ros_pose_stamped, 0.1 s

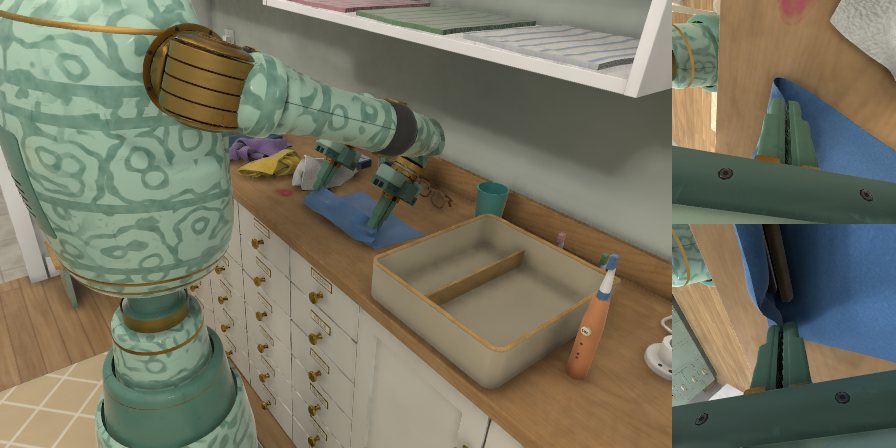R 457 -110 46, -57 1 -82, 82 0 -57, 2. L 461 111 45, -58 -1 -82, 82 0 -58, 2. Base. Camera -200 -851 600, 52 70 -49, 81 -58 3
right_pose: {position: {x: 0.4575, y: -0.1104, z: 0.0458}, orientation: {x: -0.676, y: -0.674, z: 0.208, w: 0.215}}
right_gripper: {position: 0.0022}
left_pose: {position: {x: 0.4613, y: 0.1107, z: 0.0452}, orientation: {x: -0.674, y: -0.674, z: 0.217, w: 0.211}}
left_gripper: {position: 0.0019}
base: {forward: 0.0000, left: 0.0000, turn_left: 0.000}

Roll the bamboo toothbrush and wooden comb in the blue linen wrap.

right_pose: {position: {x: 0.4644, y: -0.1106, z: 0.0400}, orientation: {x: -0.680, y: -0.678, z: 0.195, w: 0.199}}
right_gripper: {position: 0.0014}
left_pose: {position: {x: 0.4691, y: 0.1104, z: 0.0386}, orientation: {x: -0.678, y: -0.677, z: 0.205, w: 0.198}}
left_gripper: {position: 0.0002}
base: {forward: 0.0000, left: 0.0001, turn_left: 0.000}
